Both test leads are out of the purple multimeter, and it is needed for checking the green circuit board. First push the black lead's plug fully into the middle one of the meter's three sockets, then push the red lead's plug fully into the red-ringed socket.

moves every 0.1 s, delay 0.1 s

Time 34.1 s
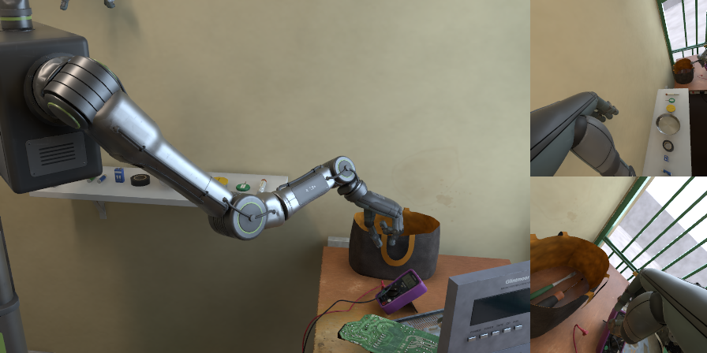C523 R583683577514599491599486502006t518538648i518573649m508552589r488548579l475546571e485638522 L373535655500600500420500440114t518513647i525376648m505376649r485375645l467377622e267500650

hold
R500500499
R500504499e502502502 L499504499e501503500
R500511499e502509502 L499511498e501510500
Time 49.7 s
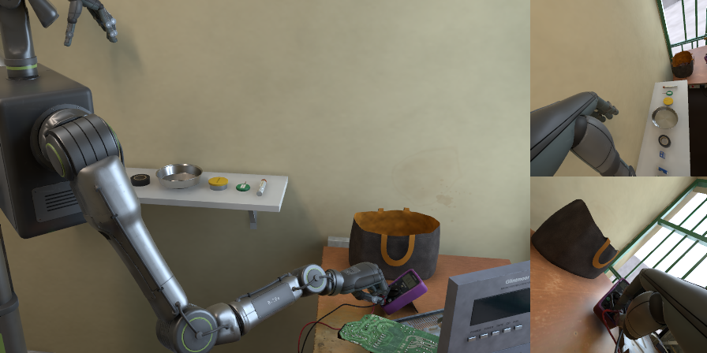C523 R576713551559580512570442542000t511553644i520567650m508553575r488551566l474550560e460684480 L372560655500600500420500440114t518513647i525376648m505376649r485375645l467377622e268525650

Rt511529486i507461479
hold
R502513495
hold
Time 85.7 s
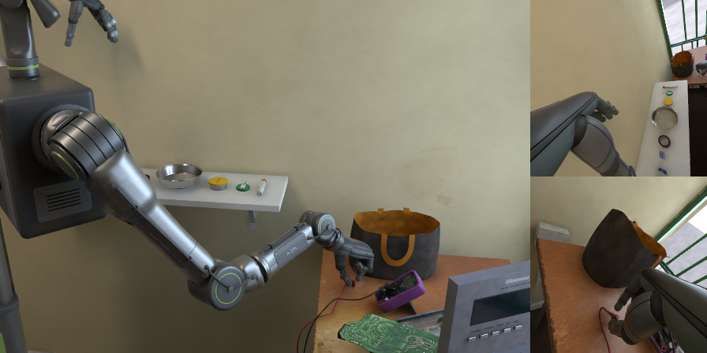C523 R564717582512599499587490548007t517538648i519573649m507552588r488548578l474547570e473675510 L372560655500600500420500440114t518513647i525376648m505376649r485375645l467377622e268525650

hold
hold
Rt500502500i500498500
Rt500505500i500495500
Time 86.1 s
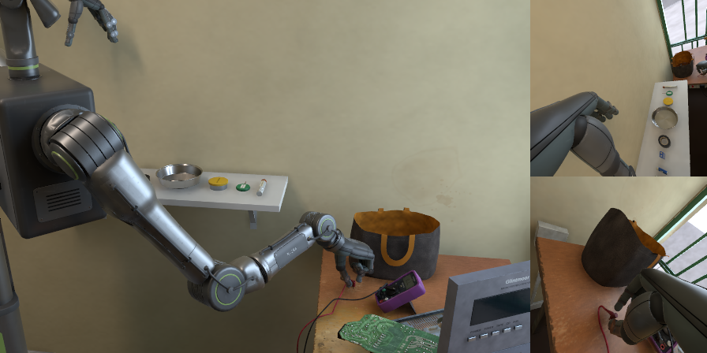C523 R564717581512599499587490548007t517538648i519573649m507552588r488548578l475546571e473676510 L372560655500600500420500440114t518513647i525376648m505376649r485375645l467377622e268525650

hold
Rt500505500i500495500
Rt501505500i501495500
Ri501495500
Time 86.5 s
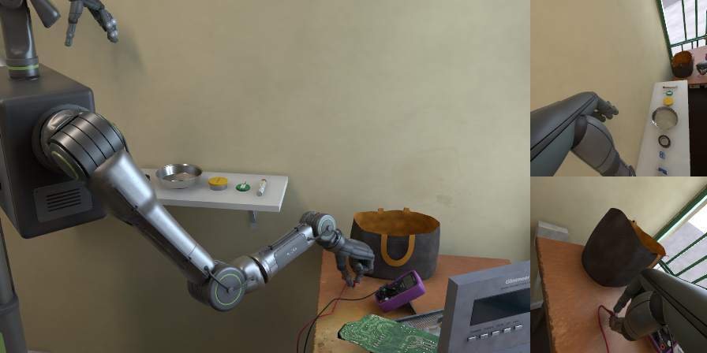C523 R564717581512599499587490548000t518543648i519568650m507552588r488548578l475546571e473676510 L372560655500600500420500440114t518513647i525376648m505376649r485375645l467377622e268525650

Rt501504498i501495498
Rt501512496i502487495m501500497r500501497l500501498
Rt502520492i503481491m501500496r500500496l501500497
Rt502521492i503480492
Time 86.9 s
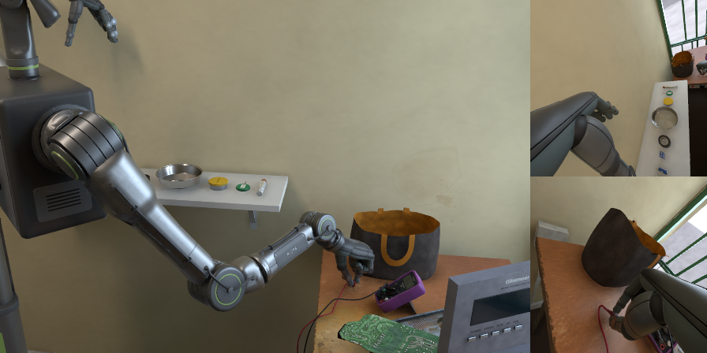C523 R564717581512599499587490548000t518544648i519566649m507552587r488548577l475547570e473676510 L372560655500600500420500440114t518513647i525376648m505376649r485375645l467377622e268525650

Rt502522492m500500496r500500497l501501497
Rt502521492m500500496r500500497l501501497
Rm500500496r500500497
Ri504480491m500500496r500501497l500500497
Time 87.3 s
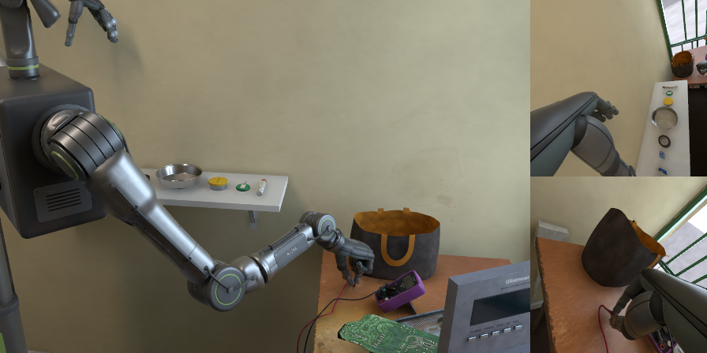C523 R564717581512599499587490548000t518545648i519566649m508552582r488548573l475548566e473676510 L372560655500600500420500440114t518513647i525376648m505376649r485375645l467377622e268525650

Rm500500496r500501497l500500497
hold
Rm500500497r499501497l500501498
Rt503514495i500487495m500501497r499501497l500501498
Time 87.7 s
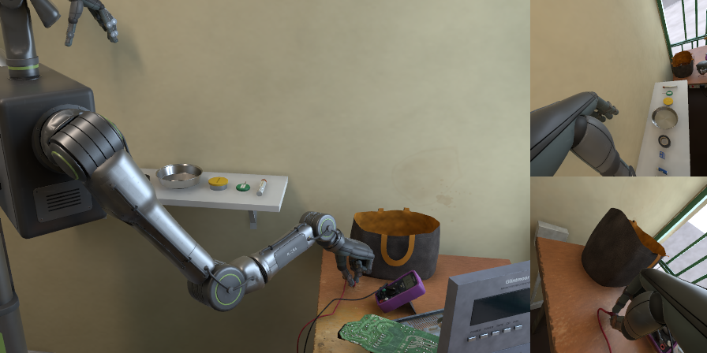C523 R564717581512599499587490548000t516546647i521565649m508552578r489549570l475548563e473676510 L372560655500600500420500440114t518513647i525376648m505376649r485375645l467377622e268525650

Rt504509498i500492498
R499498498m500501498r500501498l500501499
R499491497501501499500i501491497m500501499r500502499
R499484496501502496500
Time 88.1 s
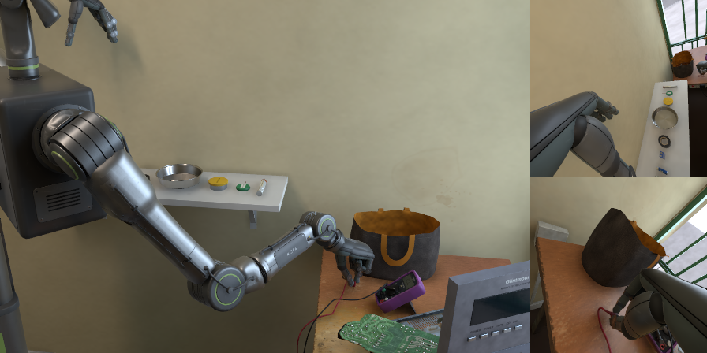C523 R564717581512599499587490548000t518545648i520567650m508553575r488550567l474549561e473676510 L372560655500600500420500440114t518513647i525376648m505376649r485375645l467377622e268525650

R499479493502505491500
R498480490503507486500
R498484485503509482500t501511496i501490496
R499489482504510480500t501513495i502488495
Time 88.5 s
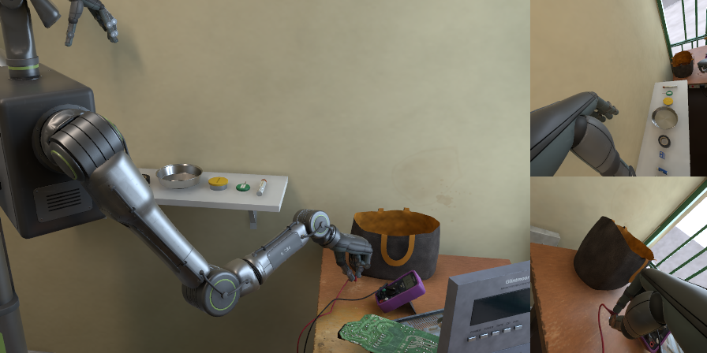C523 R564711579522598500588480543000t519545648i519566649m508554574r488551567l474549561e470678508 L372560655500600500420500440114t518513647i525376648m505376649r485375645l467377622e268525650

R499496480504511480500t502515495i503486495
R499501480504511479500t502517494i503484494
R499504480504510479500t502519493i503482493
R498505480504510479500t502520492i503479491
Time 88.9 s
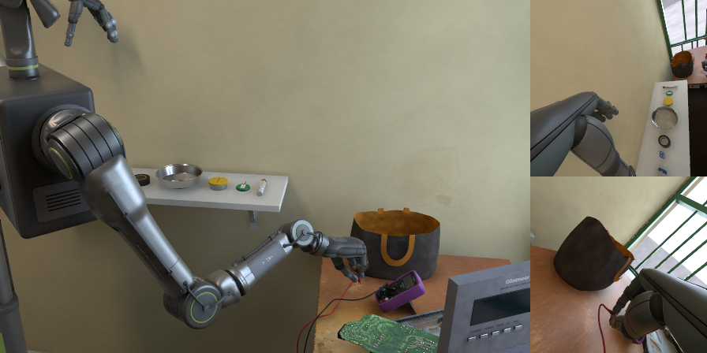C523 R565710573542591501586459531000t519545648i520566649m508554574r488551567l474549561e460684505 L372560655500600500420500440114t518513647i525376648m505376649r485375645l467377622e268525650

R498506479504510479500
R497507479504510479500
R497507478504510479500
R497507478503510480500
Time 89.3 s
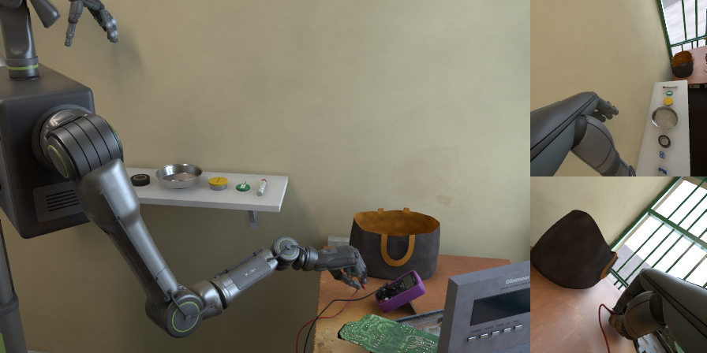C523 R566711566561579499578440520000t518546647i519566649m508554574r488551567l474549561e450688503 L372560655500600500420500440114t518513647i525376648m505376649r485375645l467377622e268525650

R498507479503508484500
R499505480502505489500
R500503485t502517494i503482493
R500501490500501497500t502511496i502488496r500501499l500501500
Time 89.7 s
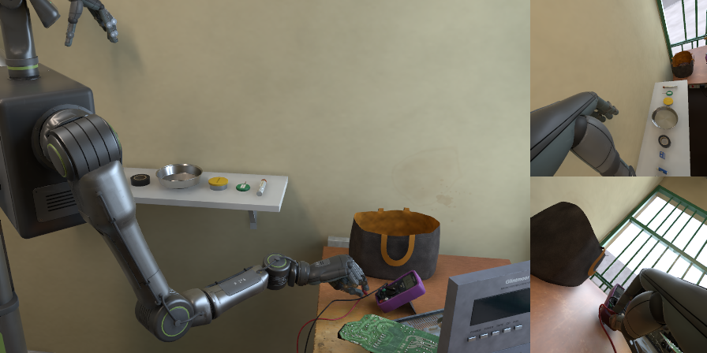C523 R566712561573569497569428512000t518546647i519566649m508554574r488551567l474549561e444690502 L372560655500600500420500440114t518513647i525376648m505376649r485375645l467377622e268525650

Rt501508497i501491497
hold
hold
hold
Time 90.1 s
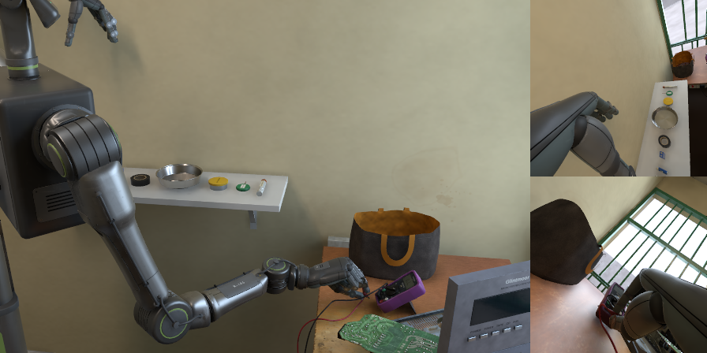C523 R566713559574567496567426511000t518545647i519566649m508554574r488552566l474550560e443690501 L372560655500600500420500440114t518513647i525376648m505376649r485375645l467377622e268525650

R502498495496496501500
R505496491492492501500
R507495488489488502500
R508495488488487502500
R508494490487486502500
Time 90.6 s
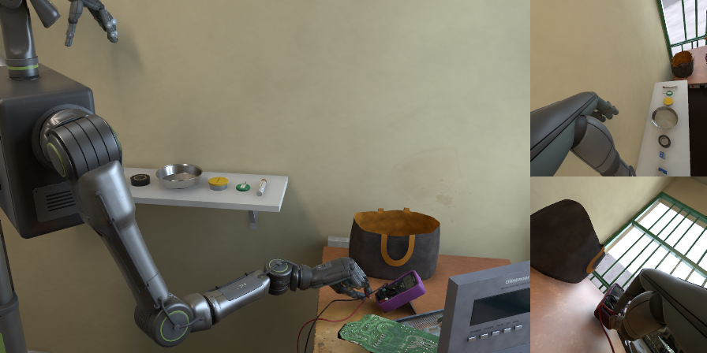C523 R567712557574567496566428520000t518545647i519566649m508554574r488552566l474550560e445690497 L372560655500600500420500440114t518513647i525376648m505376649r485375645l467377622e268525650

R509494491487486502500
R510492493488488502500
R511492494491490502500t501510497i502489496
R508494495
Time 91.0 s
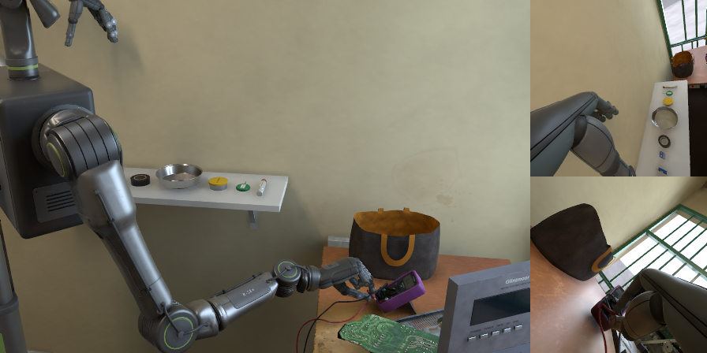C523 R570711554573568497564434540000t518545647i519566649m508554574r488552566l474550560e449689490 L372560655500600500420500440114t518513647i525376648m505376649r485375645l467377622e268525650

R505496497497496501500
R501498498
R500498499500499500500
hold
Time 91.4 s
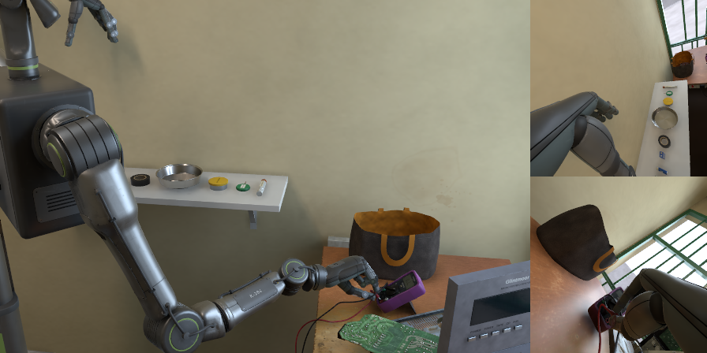C523 R572709554572569498562437547000t518544648i519566649m508554574r488552566l474550560e452688487 L372560655500600500420500440114t518513647i525376648m505376649r485375645l467377622e268525650

hold
hold
R501501498
R501502498501499501500
R502502498
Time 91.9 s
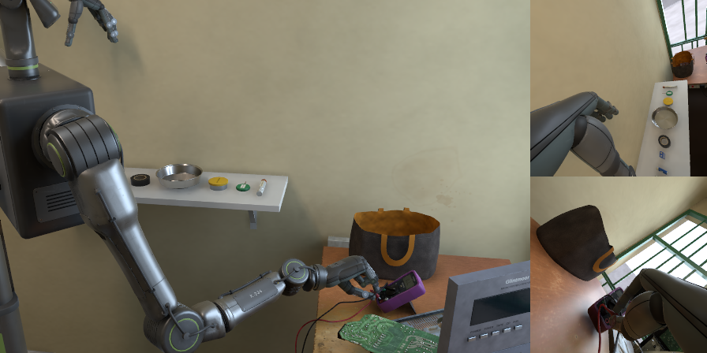C523 R572709553572569498562437547000t518544648i519566649m508554574r488552566l474550560e452688486 L372560655500600500420500440114t518513647i525376648m505376649r485375645l467377622e268525650

R502502499
R502502499
R502503499
R502503499
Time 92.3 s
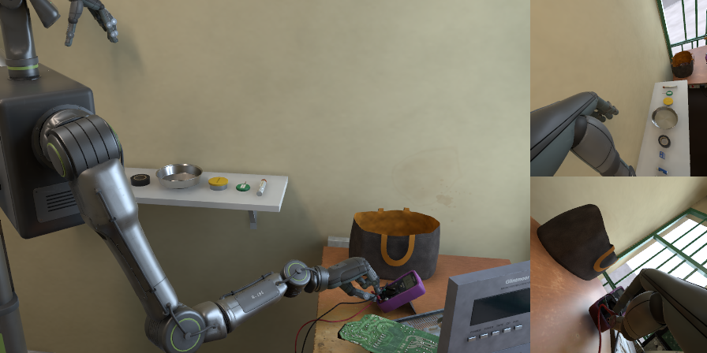C523 R573710553572570499562437547000t518544648i519566649m508554574r488552566l474550560e453688486 L372560655500600500420500440114t518513647i525376648m505376649r485375645l467377622e268525650

R502504499
R501504498
R501504498
R501504497t501513496i502488496
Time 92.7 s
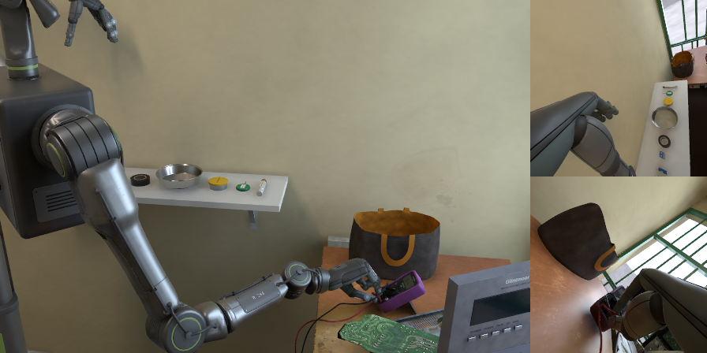C523 R574711553572570499562437547000t518544648i519566649m508554574r488552566l474550560e453687486 L372560655500600500420500440114t518513647i525376648m505376649r485375645l467377622e268525650

Rt501515495i502486495
R500503497t502517494i503484494
Rt502519494i503481493
R499504497t502520493i503479492
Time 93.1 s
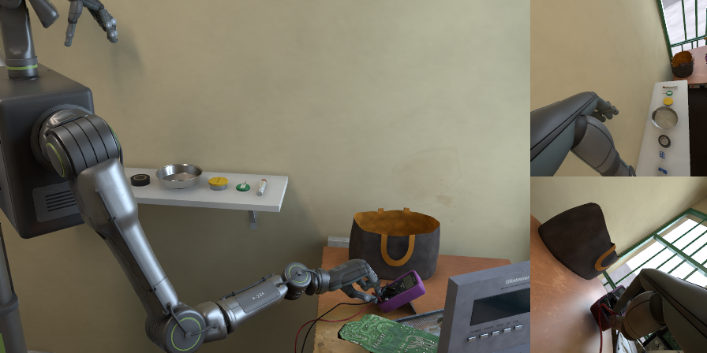C523 R573712553572569500562436547000t518545647i520566649m508554574r488552566l474550560e453687486 L372560655500600500420500440114t518513647i525376648m505376649r485375645l467377622e268525650

Ri503479491
Rt502521492
hold
hold
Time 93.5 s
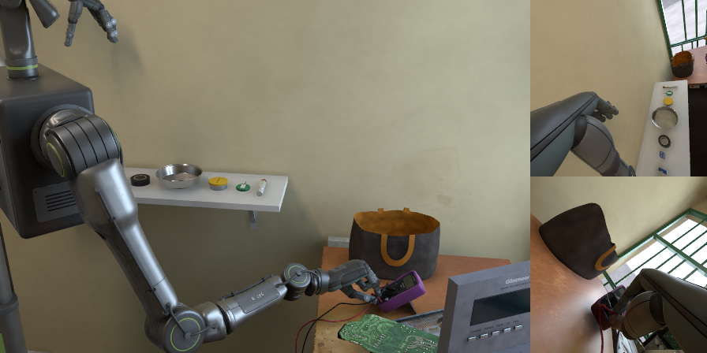C523 R573712553572569500561436547000t518546648i519566649m508554574r488552566l474550560e453688486 L372560655500600500420500440114t518513647i525376648m505376649r485375645l467377622e268525649

hold
R501502498499500502500t504530487i506471486r500499500l501499500
R502502498499501503500t504532485i506468484
R503502499498501505500t505533485
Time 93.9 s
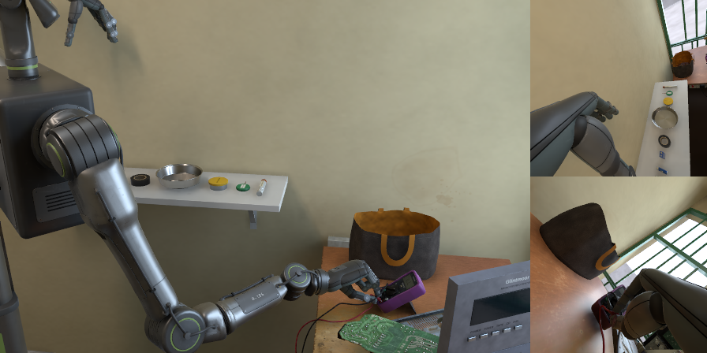C523 R573712553572570499562437547000t517546647i519565649m508554574r488551566l474550560e453688486 L372560655500600500420500440114t518513647i525376648m505376649r485375645l467377622e268525649

R504502499498502506500
R504501499497503507500
R505502499496503509500i505468484
R506502500496503510500
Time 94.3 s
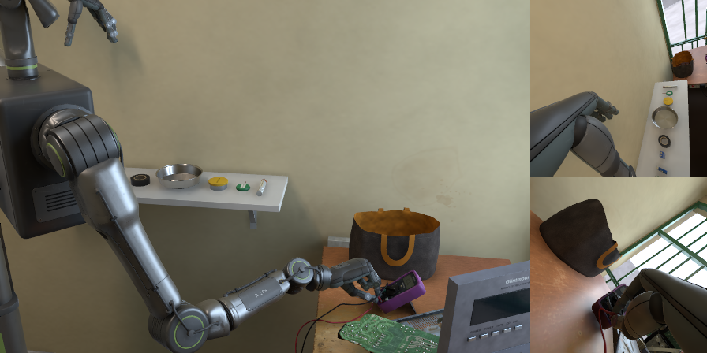C523 R574712553568574496566442547000t515547647i520565649m508554574r488551567l474549560e455687487 L372560655500600500420500440114t518513647i525376648m505376649r485375645l467377622e268525650

R506503500496503511500
R506504500497503509500
hold
hold
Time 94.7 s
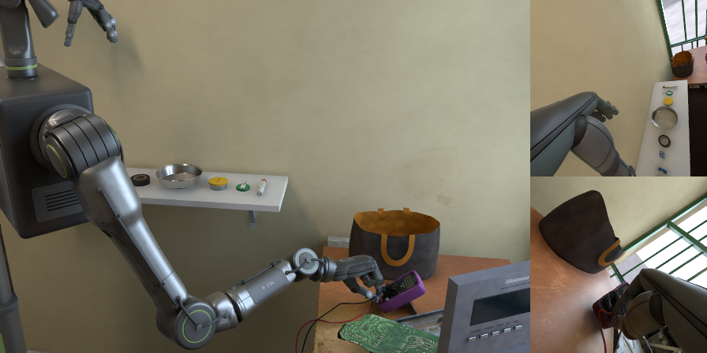C523 R575711554561579492572449547000t515547647i520564649m508554574r488551567l474549560e459685489 L372560655500600500420500440114t518513647i525376648m505376649r485375645l467377622e268525649

hold
R502506497499500501500
hold
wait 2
R502507497
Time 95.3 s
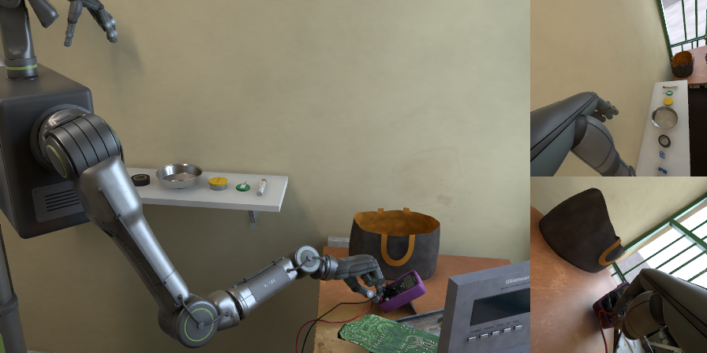C523 R575711554559580491574451547000t514547647i520564649m508554574r488551567l474549560e460685490 L372560655500600500420500440114t518513647i525376648m505376649r485375645l467377622e268525649

R502508497
R502509496
R502510496
hold
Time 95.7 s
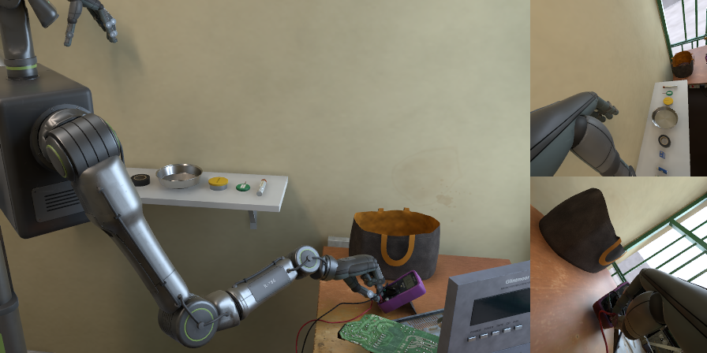C523 R575711554559580491573451547000t513547647i520564649m508554574r488551567l474549560e460685490 L372560655500600500420500440114t518513647i525376648m505376649r485375645l467377622e268524649

R503511496
hold
hold
hold
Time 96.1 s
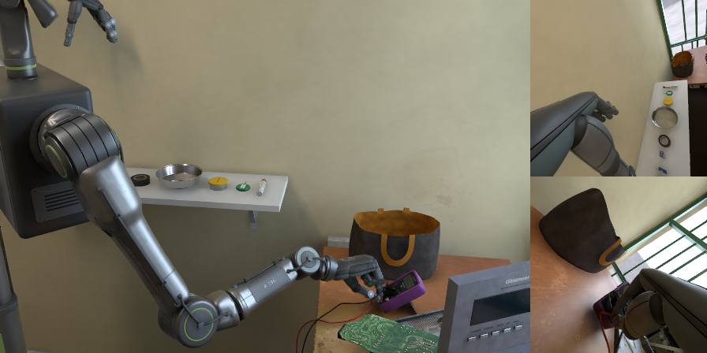C523 R575712554559580491573451547000t512548647i521564649m508554574r488551567l474549560e460685490 L372560655500600500420500440114t518513647i525376648m505376649r485375645l467377622e268524649

R502510496504506500500
R501510497508511498500
R501510497512515497500
R500510498513516496500
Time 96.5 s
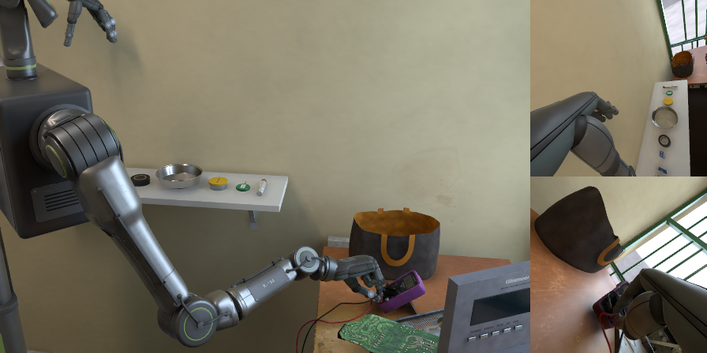C523 R575712554560580491575449542000t511548646i521563649m508554574r488551567l474549560e459685491 L372560655500600500420500440114t518513647i525376648m505376649r485375645l467377622e268524649

R500510498512516495500
R500511498512515494500
R500511498511515494500
R500510498511514494500
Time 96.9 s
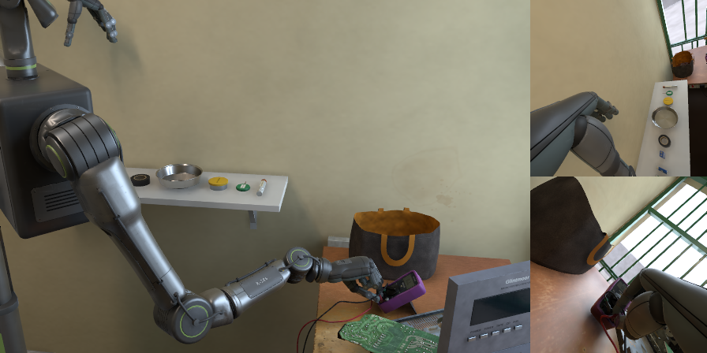C523 R575712554563577493577440522000t509549646i521563649m508554574r488551567l474549560e456686496 L372560655500600500420500440114t518513647i525376648m505376649r485375645l467377622e268524649

R501509498508511496500
R501509498
hold
hold
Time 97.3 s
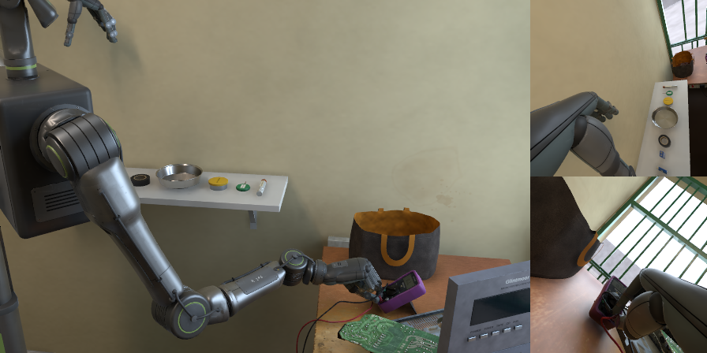C523 R575712554566575492575434506000t509549646i521563648m508554574r488551567l474549560e454686500 L372560655500600500420500440114t518513647i525376648m505376649r485375645l467377622e268524649

hold
hold
R501504498
R501500499
R501499499
